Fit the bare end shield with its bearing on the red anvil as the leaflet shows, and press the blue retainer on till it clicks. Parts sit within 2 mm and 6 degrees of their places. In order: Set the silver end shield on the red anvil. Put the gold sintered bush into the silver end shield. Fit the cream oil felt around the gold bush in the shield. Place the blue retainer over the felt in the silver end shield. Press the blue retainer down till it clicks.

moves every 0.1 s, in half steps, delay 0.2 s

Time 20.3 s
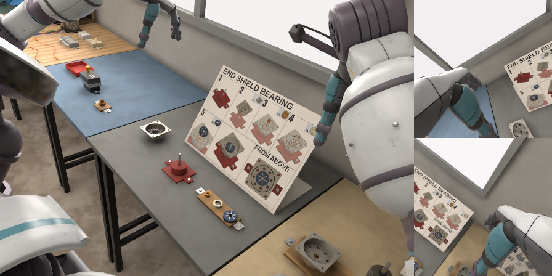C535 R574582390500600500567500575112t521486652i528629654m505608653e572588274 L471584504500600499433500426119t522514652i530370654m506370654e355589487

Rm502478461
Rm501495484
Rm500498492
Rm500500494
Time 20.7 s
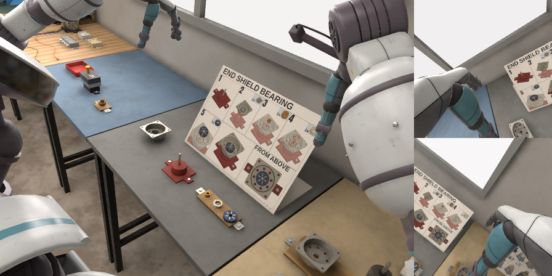C535 R574582390500600500567500575085t521486652i522629653m508555599e572588274 L471584504500600499433500426119t522514652i530370654m506370654e355589487

hold
hold
hold
R485518505500498500500t500502501i500491502 L498522496t500498501i500502501m500502500
R471538511500496500500t500505501i500487502 L497548490500502500500t500496501i500505501m500505500
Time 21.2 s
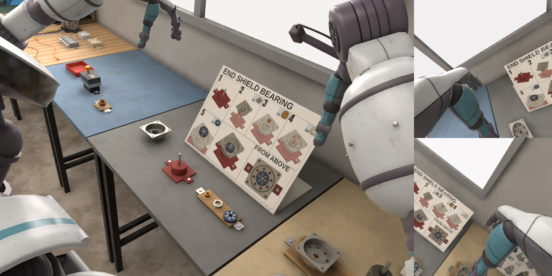C535 R574582390500600500567500575085t521486652i522629653m508555593e572588274 L471584504500600499433500426119t522514652i530370654m506370654e355589487

R456558516500494500500t500508501i500486501 L496574483500504500500t500496501
R446570521500492500500t500511501i500489500 L494590479500504500500t500495501i500505500m500505500
R437580522500490500500t500512501i500490500 L494602477500506500500t500494500i500505500m500505500e459540492
R435584522500490500500i500490498e500524498 L494606477500506500500t500498500i500501500m500501500e457534490
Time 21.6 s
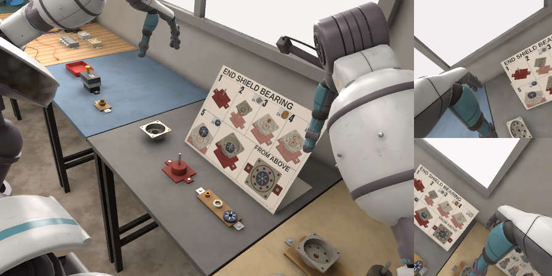C535 R567591392500600500564500577073t521492653i522615654m508555593e572592273 L470596501500600500431500427115t522510653i530376655m506374654e350596486

R435584522500490500500t500505499i500489492 L494606475500506500500t500493501i500504501m500502500e459534488
R434582521502490502500t500506499i501490487 L494604475t499499500i500501500e459536488
R434586521502490502500t500508500i503491484 L494608477500504500500t500495501i500503500m500502500e463536488
R435586524500490502500t500508498i503491489 L496608481500506500500t500491501i500505501m500503500e471536487
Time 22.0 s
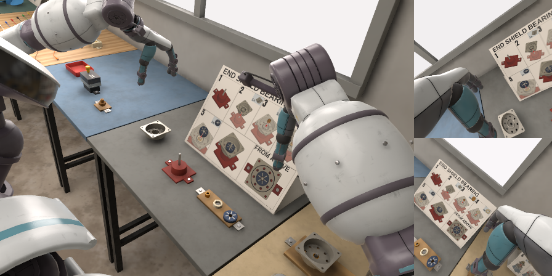C535 R554609397501600500558500581053t522503654i522600649m508555593e573597274 L469618496500600500429500430104t522503654i530380655m506378654e341603483

R435584524500490500500t501510491i502491494 L497602488t500502500i500499500m500501500e475532487
R433584523500490500500t502511484i501490498 L499594492e481530490
R438580520500490502500t502511482i500495500 L499574494e486520495
R446572519500492502500t501510488i500495500 L500550498e492516495
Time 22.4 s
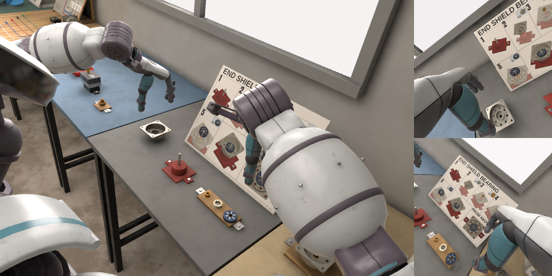C535 R539627401501600500552500585035t523516648i525588635m508555593e573603278 L468640493499600500427500432099t521500654i530382655m506380654e336610481

R458556516502494500500t500509494i500496500 L500524500t500501499e492506497
R469538511502494500500t500509499 L500508500e498504498
R483522504t500507500i500498500 Le498502500
Rt500503500
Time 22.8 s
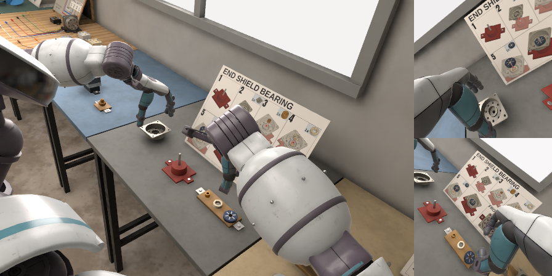C535 R528641405500600500547500588019t524529633i526581635m508555593e574610284 L468649492500600500427500432104t521504653i530380655m506380654e335612480

R500502500t500502500
Rt500502500
Rt500500499i500498499 L500504500
Rt500501500i500499500 L500522500
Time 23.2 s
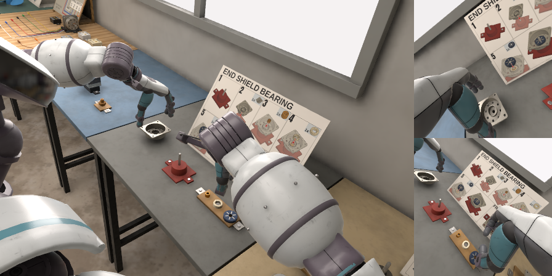C535 R527642406500600500547500589013t524534633i526580635m508555593e574610284 L468649492500600500427500432104t521505653i530380655m506380654e335612480

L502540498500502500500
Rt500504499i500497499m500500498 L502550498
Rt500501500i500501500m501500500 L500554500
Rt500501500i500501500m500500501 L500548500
